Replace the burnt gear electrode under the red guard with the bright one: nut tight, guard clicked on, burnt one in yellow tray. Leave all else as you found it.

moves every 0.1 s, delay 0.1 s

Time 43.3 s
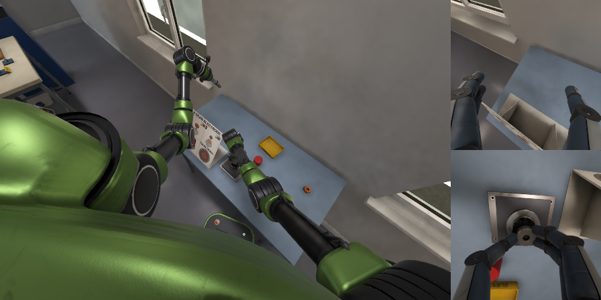C562 R517719349489599504410489541021t500480645i512518646m488518646e537638274 L476643441502580560592522468126t500575645i512426647m488426647e456626333

R501500500501427499500
R500500500501427499500
R500500499501427499500
R500500499501427499500
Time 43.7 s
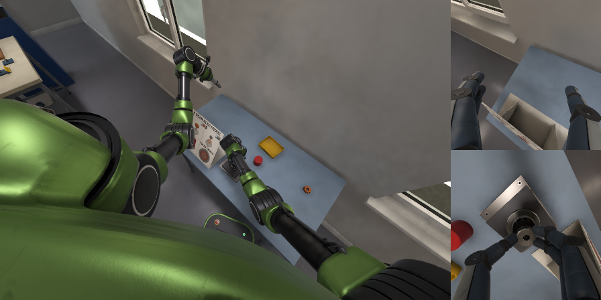C562 R517719349490599495408488463021t500480645i512518646m488518646e539644265 L476643441502580560592522468126t500575645i512426647m488426647e456626332

R500500499502428500500
R500500499502437500500
R500500499502449500500
R500500499502467500500
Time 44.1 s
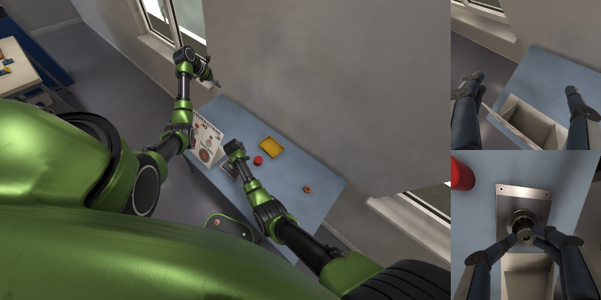C562 R517719349495599490452489413021t500480645i512518646m488518646e542648259 L476643441502580560592522468126t500575645i512426647m488426647e456626332

hold
hold
hold
hold
